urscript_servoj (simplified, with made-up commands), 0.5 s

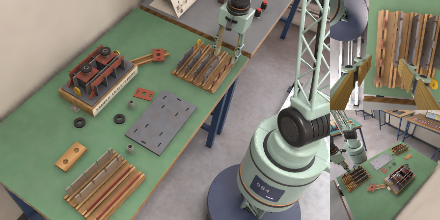R joints 123 16 135 3 29 -123, -233 -416 934, 2 -1 -100, -4 -100 1, 70. Torso joints 21. Base. Camera 878 -60 2001, -52 -31 -80, -54 84 3
servoj([2.1505, 0.2813, 2.3491, 0.0491, 0.5136, -2.1538])
rq_move(154)
set_torso([0.021])
set_base([0.000, 0.000, 0.0000])

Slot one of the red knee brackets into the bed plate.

servoj([2.1713, 0.3035, 2.3619, -0.0018, 0.4782, -2.1903])
set_base([0.000, 0.000, 0.0001])
